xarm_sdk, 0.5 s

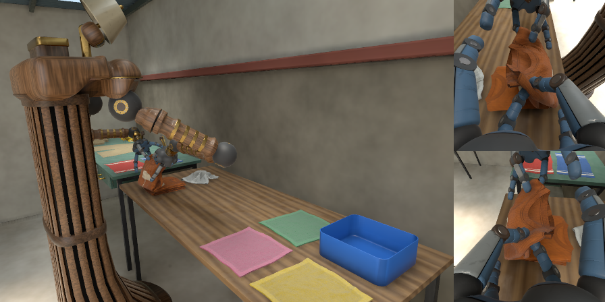R 433 213 188, 3 84 -54, 72 -39 -57, 0, tips 0 -13 177, 116 0 177, 0 6 174, -116 0 177. L 442 367 189, -4 -85 -53, -75 -33 58, 0, tips 0 13 177, 115 0 177, -1 -7 173, -116 0 177. Base. Camera -379 -1419 649, 62 75 -22, 77 -64 -4
right.set_servo_cartesian([433.4, 212.7, 188.3, -133.4, -38.1, 28.2])
right.set_gripper_position(0)
right.move_thumb(0.0, -12.8, 177.4)
right.move_index(115.6, 0.2, 177.0)
right.move_middle(-0.3, 6.4, 173.5)
right.move_ring(-115.9, 0.2, 176.7)
left.set_servo_cartesian([441.5, 367.3, 189.2, 132.7, -38.5, -32.4])
left.set_gripper_position(0)
left.move_thumb(0.0, 12.6, 176.9)
left.move_index(115.3, 0.0, 177.0)
left.move_middle(-1.2, -7.1, 173.0)
left.move_ring(-115.8, -0.2, 176.9)
base.move(0.0, 0.0, 0.0)

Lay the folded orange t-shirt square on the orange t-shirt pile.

right.set_servo_cartesian([485.8, 209.7, 157.2, -137.2, -30.6, 26.6])
right.move_thumb(0.0, 4.0, 166.5)
right.move_index(115.0, 0.2, 177.1)
right.move_middle(0.1, -12.3, 160.6)
right.move_ring(-115.7, 0.0, 177.3)
left.set_servo_cartesian([494.2, 365.4, 157.6, 136.8, -31.1, -30.8])
left.move_thumb(0.0, -3.2, 166.6)
left.move_index(115.4, 0.0, 176.5)
left.move_middle(-0.3, 10.5, 161.0)
left.move_ring(-115.2, -0.1, 177.5)
